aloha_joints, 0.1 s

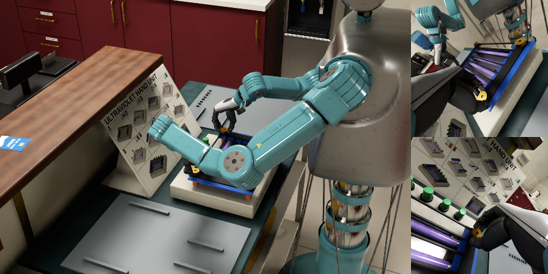R joints 30 7 -51 102 -9 -95 60, 459 -44 115, 0 0 -100, 98 -21 0, 21, tips 14 30 124, 24 65 125, 7 67 125. L joints 48 35 -45 75 88 -87 -84, 461 206 116, 0 0 -100, 31 95 0, 21, tips 15 -29 124, 24 -65 125, 6 -65 125. Torso joints 358. Base. Camera -67 1319 1070, 33 -76 -56, -92 -39 -2
[0.840, 0.606, -0.785, 1.310, 1.533, -1.524, -1.465, 0.22, 0.015, -0.029, 0.124, 0.024, -0.065, 0.125, 0.006, -0.065, 0.125, 0.520, 0.122, -0.883, 1.788, -0.161, -1.660, 1.055, 0.22, 0.014, 0.030, 0.124, 0.024, 0.065, 0.125, 0.007, 0.067, 0.125, 0.358, 0.000, 0.000, 0.000]

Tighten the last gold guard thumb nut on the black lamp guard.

[0.701, 0.699, -0.706, 1.519, 1.448, -1.303, -1.080, 0.25, 0.015, -0.028, 0.123, 0.024, -0.067, 0.125, 0.006, -0.068, 0.125, 0.545, 0.266, -0.884, 1.859, 0.089, -1.454, 0.770, 0.25, 0.014, 0.029, 0.124, 0.024, 0.066, 0.125, 0.007, 0.070, 0.125, 0.359, 0.000, 0.000, 0.000]
